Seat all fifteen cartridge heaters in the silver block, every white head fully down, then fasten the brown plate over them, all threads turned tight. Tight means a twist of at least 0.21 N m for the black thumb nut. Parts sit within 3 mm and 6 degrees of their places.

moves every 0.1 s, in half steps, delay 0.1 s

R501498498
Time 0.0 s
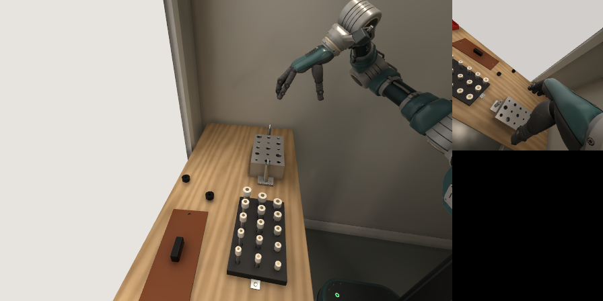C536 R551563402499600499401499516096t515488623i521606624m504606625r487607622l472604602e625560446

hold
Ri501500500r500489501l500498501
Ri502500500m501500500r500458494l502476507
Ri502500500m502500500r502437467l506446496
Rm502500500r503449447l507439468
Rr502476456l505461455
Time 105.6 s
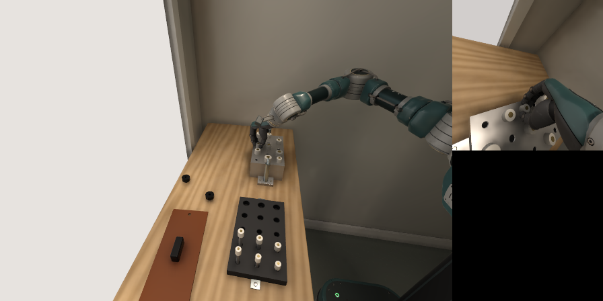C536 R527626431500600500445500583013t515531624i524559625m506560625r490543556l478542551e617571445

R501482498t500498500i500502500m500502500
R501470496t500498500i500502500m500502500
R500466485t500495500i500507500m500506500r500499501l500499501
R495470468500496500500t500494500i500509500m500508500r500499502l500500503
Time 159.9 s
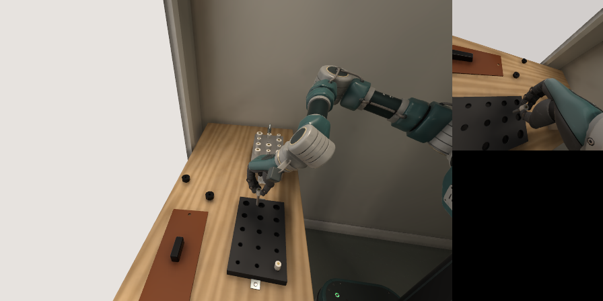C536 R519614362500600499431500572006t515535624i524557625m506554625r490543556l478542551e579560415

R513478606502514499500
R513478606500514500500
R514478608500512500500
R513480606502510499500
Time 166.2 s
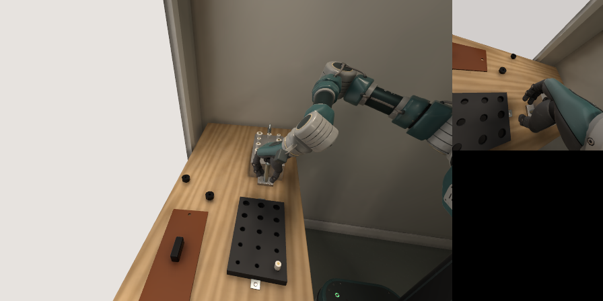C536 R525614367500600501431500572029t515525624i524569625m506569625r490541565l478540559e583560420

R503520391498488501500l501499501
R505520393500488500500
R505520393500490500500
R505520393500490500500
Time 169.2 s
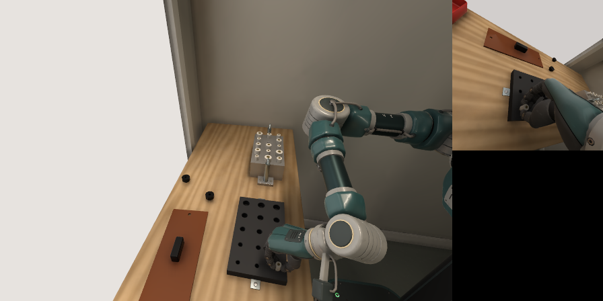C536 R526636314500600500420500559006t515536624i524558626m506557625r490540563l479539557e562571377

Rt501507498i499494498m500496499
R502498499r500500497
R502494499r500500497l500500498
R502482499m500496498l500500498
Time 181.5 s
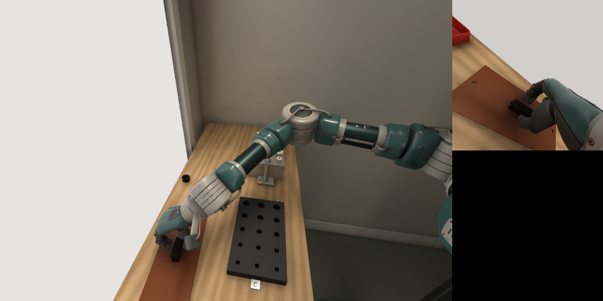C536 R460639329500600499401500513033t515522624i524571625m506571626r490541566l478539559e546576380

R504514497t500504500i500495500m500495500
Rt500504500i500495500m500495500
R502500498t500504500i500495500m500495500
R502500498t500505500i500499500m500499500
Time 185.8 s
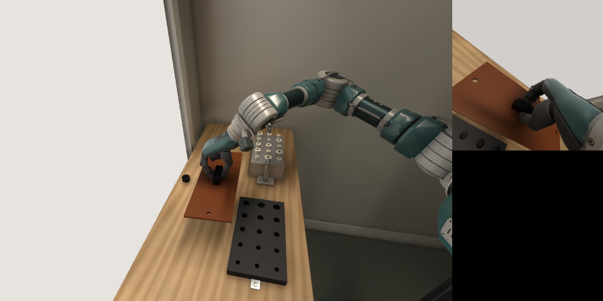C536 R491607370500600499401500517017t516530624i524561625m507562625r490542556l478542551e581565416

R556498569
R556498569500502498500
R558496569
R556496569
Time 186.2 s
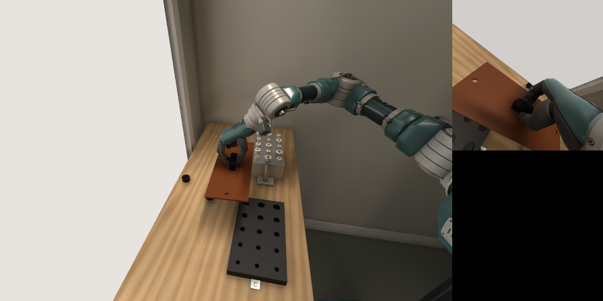C536 R501607383500600499402500518017t516530624i524561625m507562625r490542556l478542551e593568423

R556496569500502500500
R556496569
R556496569
R556496569502502500500
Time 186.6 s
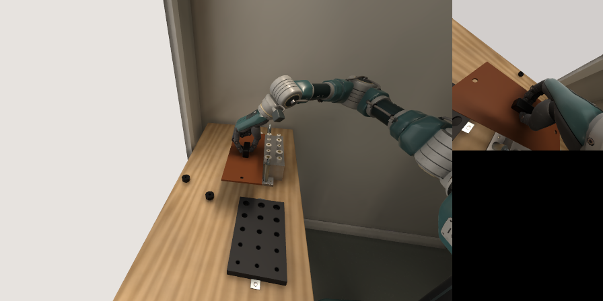C536 R513607399500600499402500519017t516530624i524561625m507562625r490542556l478542551e610573428

R556496569
R556498569i499492498m499490495r499501500
R555498567
R553496563
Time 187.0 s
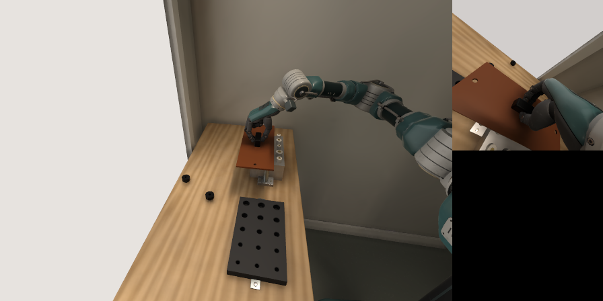C536 R526607416500600500402500520017t516530624i524562625m507561625r490543556l478542551e629578429

R547498556e548520493
R539500548500502500500e537520493
R529502535e528516495
R520506523
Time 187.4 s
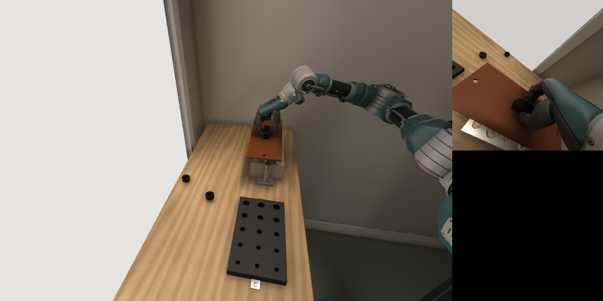C536 R534608427500600500402500520017t516530624i524562626m507561625r489543556l478542551e636581428

R512510510
R507510503
R502504498
hold
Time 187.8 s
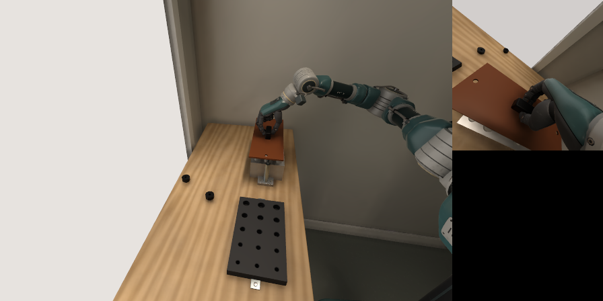C536 R536610429500600500402500520017t516530624i524562626m507561625r489543556l478542551e640583427

hold
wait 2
R502498498
R504500497498498502500
R504502499
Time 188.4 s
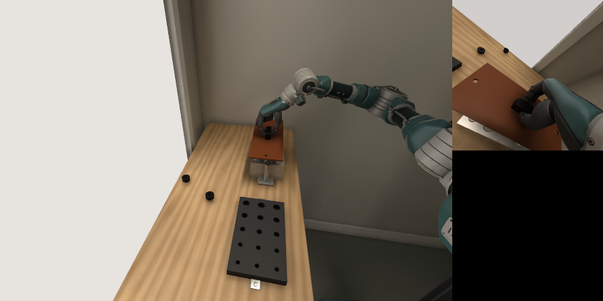C536 R536610429500600500402500520017t516530624i524562626m507561625r489543556l478542551e640583427

R504502499496498503500
R504502497498498502500
R504504497
R504504497
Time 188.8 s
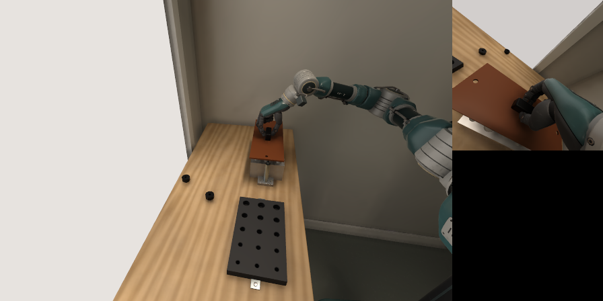C536 R536612429498600498402498519017t516530624i524562626m507561625r489543556l478542551e641583427

R502504498
R504504497
R507504497
R511504496
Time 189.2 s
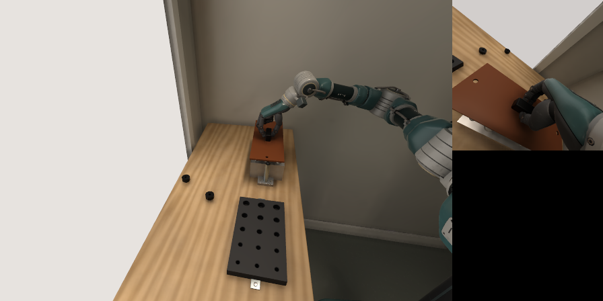C536 R537612429498600499402498519017t516530624i524562626m507561625r489543556l478542551e641583427

R515504495
R511508496
R504508497
R499506496
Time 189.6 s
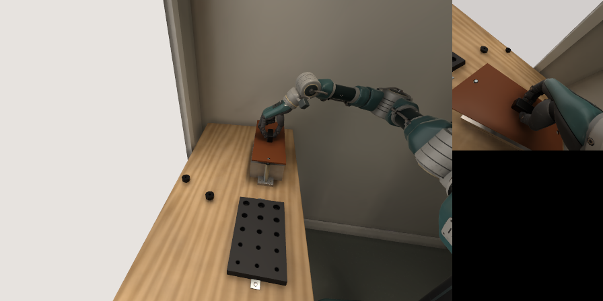C536 R538614429498600499402498519017t516530624i524562626m507562625r489543556l478542551e643584426

R501506496
R502506498
R502508498
R502508498
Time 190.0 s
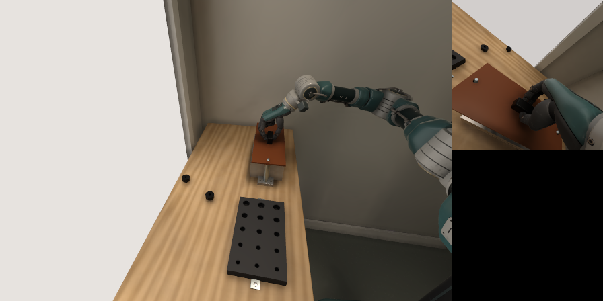C536 R538616429498600499402498519017t516530624i524562626m507562625r489543556l478542551e643584426

R502506498
R502504498
hold
hold
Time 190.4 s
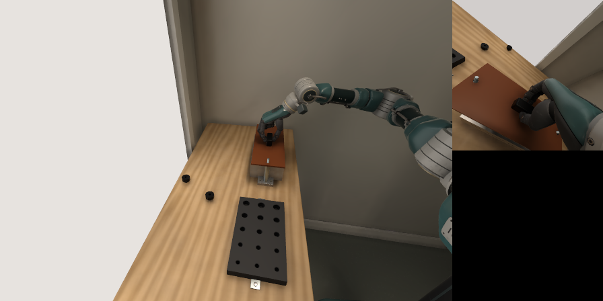C536 R538618429498600498402498519017t516530624i524562626m507562625r489543556l478542551e644584426

hold
E492501
E468502
E435505
E404507
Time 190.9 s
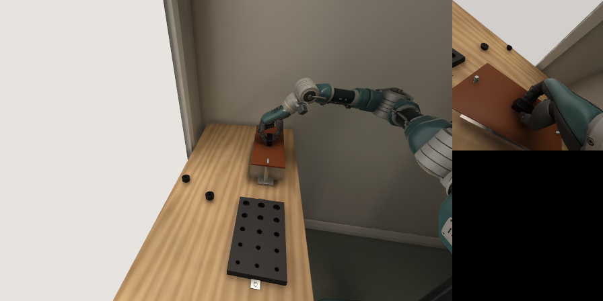C536 R538618429498600498402498519017t516530624i524562626m507562625r489543556l478542551e644584426

E385508
E384508
E402507
E435505
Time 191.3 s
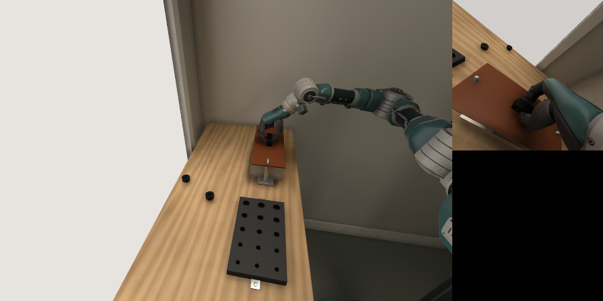C536 R538618429498600498402498519017t516530624i524562626m507562625r489543556l478542551e644584426

hold
hold
hold
Ri499491497m499491497
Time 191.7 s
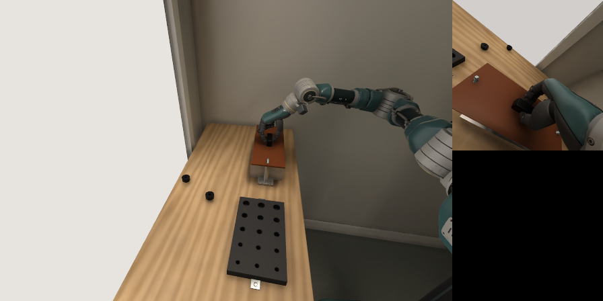C536 R538618429498600498402498519017t516530624i524562626m507562625r489543556l478542551e644584426

hold
hold
Rt501516495i498492497m499492496
Rt500507498i499497499m500497498
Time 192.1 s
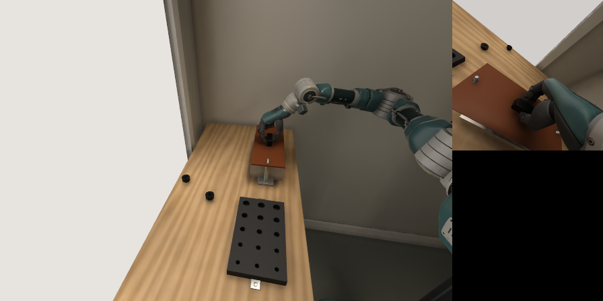C536 R538618429498600499402498519017t516530624i524562625m506562626r489543556l478542551e644584426

R501496498t500499500i500501500m501500500
R501492498t500499500m500501500
R503482497t500499500i500502500m500502500
R501470496t500499500i500502500m500503500
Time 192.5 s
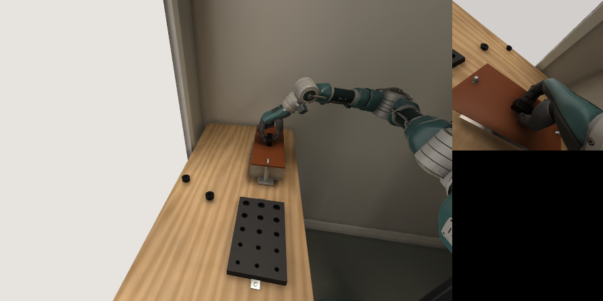C536 R538617429498600499402498519020t516528624i524563626m506563626r489543556l478542551e644584426

R495454491t500496500i500505500m500505500
R483444483t500490500i500510500m500510500r500498503l500499501
R459456464t500488500i500513500m500512500r500498506l501498505
R439476445t499492500r500499505l500499504
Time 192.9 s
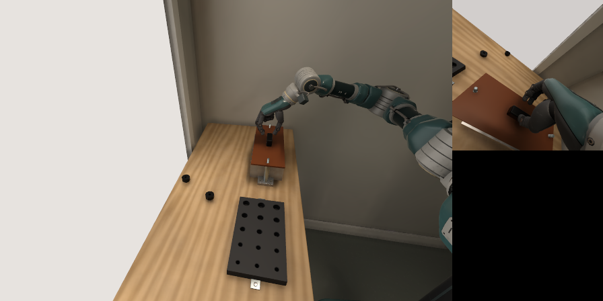C536 R535607427498600498402498519034t516521624i524571626m506571626r490541557l478541551e640582427

R428500436r500500503l501499506
R426516432501500498500i499501500r500500502
R426526432r500500502l501499504
R426528432r500500502l500500502
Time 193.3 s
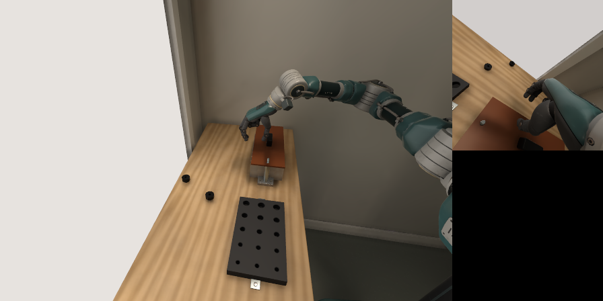C536 R519608413499600499402499518047t515516624i524578626m506578626r490541562l479539558e625577429

R428528434r500500502e421476490
R428528434r500500502
R426526435502500501500
R428532434
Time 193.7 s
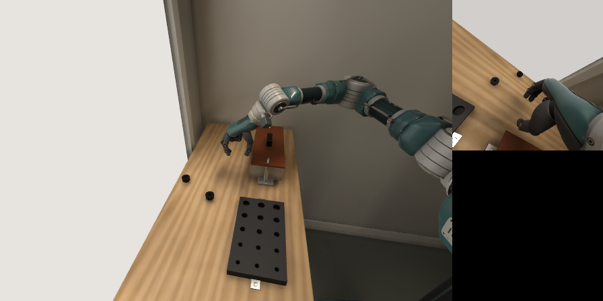C536 R503615399499600499402500519047t515516624i523578626m506578626r490541565l478539559e606572427

R428534434r500499501
R431538436
R439548442502500501500
R447558452
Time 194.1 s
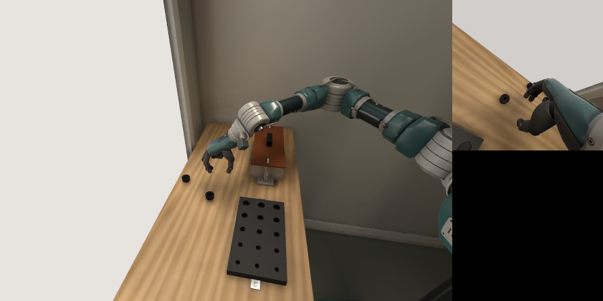C536 R487623386500600499402500518047t515516624i523578626m506578626r490540566l478539559e587571420

R465558467
R482554481500500500500e474512484
R496540492
R501522496
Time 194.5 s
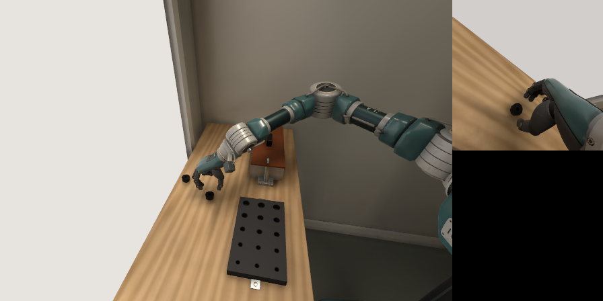C536 R479636380500600499402501519047t515516624i523578626m506578626r490540566l478539559e576574415

R503510497
hold
hold
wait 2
R500506497t500505500i500495500m500494500
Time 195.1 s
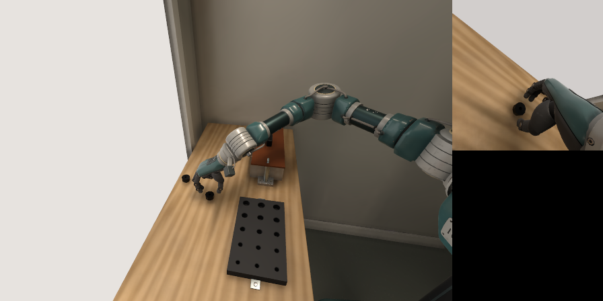C536 R479638380500600499402500519047t515516624i523578626m506578626r490540566l478539559e576574414

R498514496
R497522495t500505500i500494500m500494500
R498526496t500504500i500494500m500494500
R501524496t500504500i500494500m500494500
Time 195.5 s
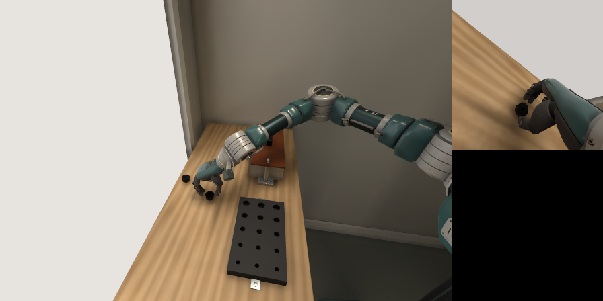C536 R478642379500600499402500519035t515521624i523571626m506570626r490540566l478539559e574576413

R503516497t500504500i500494500m500494500
Rt500504500i500494500m500494500
Rt500504500i500494500m500494500
Rt500501499i500498499m500499499
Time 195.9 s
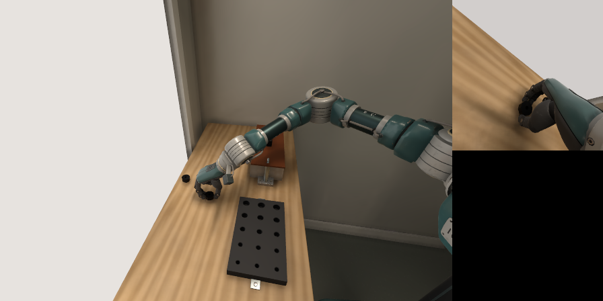C536 R478645379500600499402500519026t515523625i524565626m506564626r490540566l478539559e574577413

Rt501512497i500495498m500495497r500500499l501500499
Rt502524493i499491496m500491495r500500497l501500497
Rt503530490i498487495m499487494
Ri498487496r500500497
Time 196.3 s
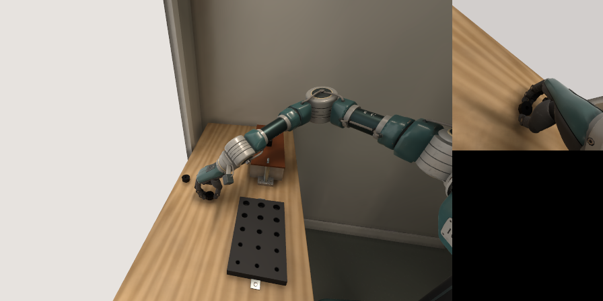C536 R478645379500600499402500519023t515526624i524563625m506564625r490540564l479539557e574577413

Rm499486494r500500497l501500498
Rl501501498
R501486498t502527491r500500497l500501498
R503470500r500501497l500500498
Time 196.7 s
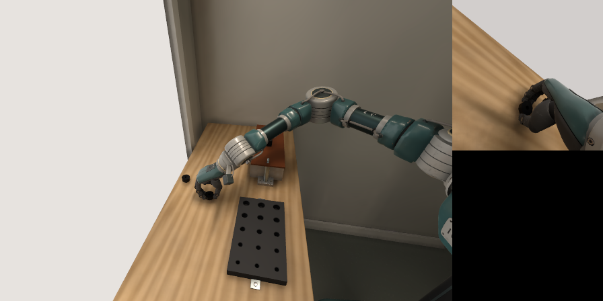C536 R479645379500600499402500519022t515526624i524564625m506564625r490540561l479540555e574577413

R509444505502504501500
R516424515502508501500r500501497l500501498
R529418534500510500500
R544424551498512499500
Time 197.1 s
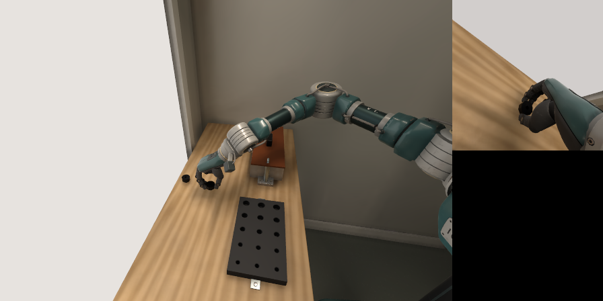C536 R482630383499600500403499523022t515526624i524563625m506564625r490541557l478541552e579572416

R555438565500514500500r500501499l500501499
R562452573501512498500
R564462577501512498500
R564468577500512500500r500501499
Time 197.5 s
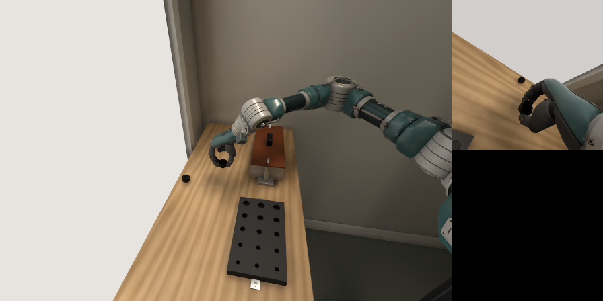C536 R493620397500600500405500531022t515526624i524563625m506564625r490542557l478542551e590571422

R565474578500512500500
R567476580501512498500
R567476580501514498500
R567476580500514500500
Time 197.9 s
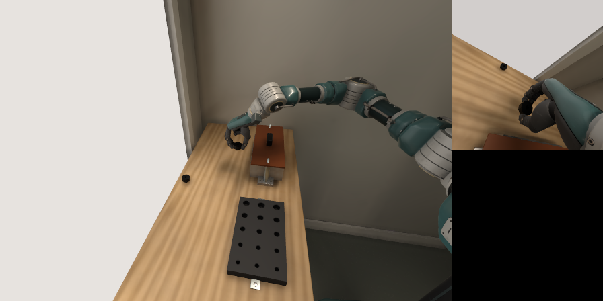C536 R507614414500600500408500540022t515526624i524563625m506564625r490542556l478542551e607573427

R567476580500512500500
R567476580500512500500
R565476578500514500500
R567476580501512498500
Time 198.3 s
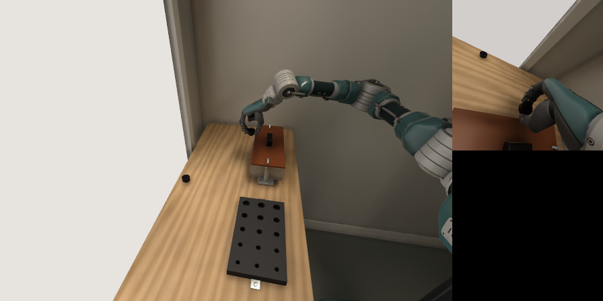C536 R523609435499600500413500550022t515526624i524563625m506564625r490542556l478542551e625577429

R567476580501512498500
R567476580500512500500e545520495
R565480576500510500500
R560486572501508498500
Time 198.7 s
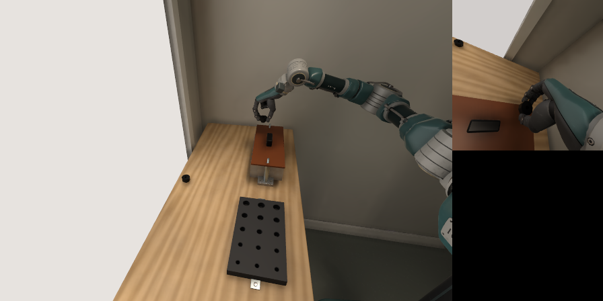C536 R535605450499600500417500556022t515526624i524563625m506564625r490542556l478542551e633580428

R547498556501506498500
R534512538500506500500
R519520518e514512496
R507520503e508514496
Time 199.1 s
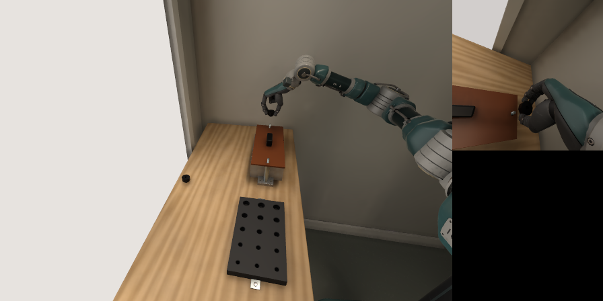C536 R545606462500600499420500560022t515526624i524563625m506564625r490542556l478542551e640583427

R500510497e500502500
Re500498500
hold
hold
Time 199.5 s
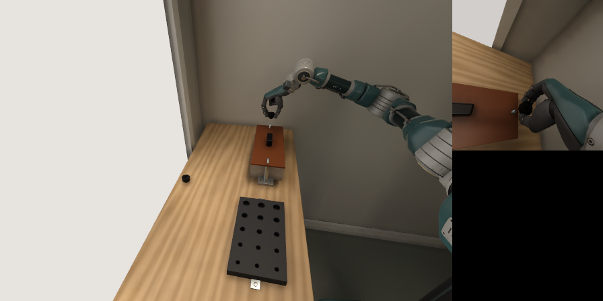C536 R545608462500600500420500560022t515526624i524563625m506564625r490542556l478542551e641583427

hold
Ri497486496m500487495r499501500
R503502497
R501506496
R502508494
R501508493
